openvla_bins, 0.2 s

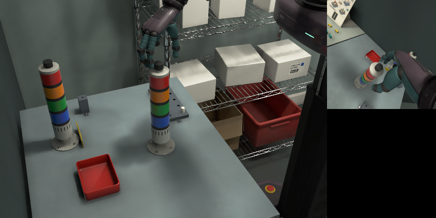R -3 -138 1051, 6 87 49, -78 35 -51, 77, tips 15 1 124, 24 92 126, 6 93 125, -10 40 66, -22 39 59. Base. Camera 833, -2 -80 -60

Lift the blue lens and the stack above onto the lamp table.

131 126 130 123 154 141 203 128 128 128 128 128 128 128 128 128 128 128 128 128 128 128 128 128 128
